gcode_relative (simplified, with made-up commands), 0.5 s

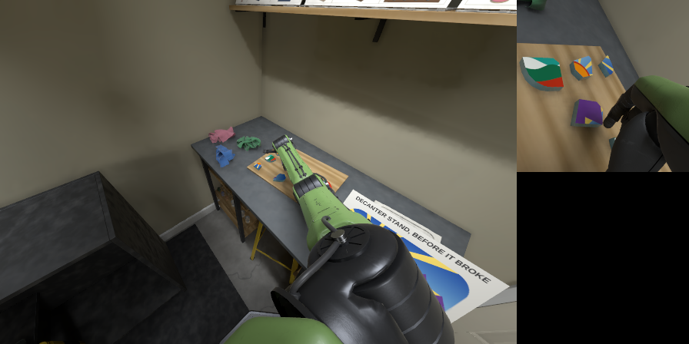R 547 -618 71, -16 -12 -98, 58 -82 1, 46, tips 15 5 124, 15 88 125, 6 44 75, -10 40 66. Base. Head -40 45. Camera 113 -56 701, 54 -45 -71, -64 -77 0

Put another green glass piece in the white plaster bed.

G91 G1 X2.0 Y-0.4 Z-1.6 A-0.1 B0.3 C-0.1 S45.9
M100 (base) 117.0 -0.1 -0.1
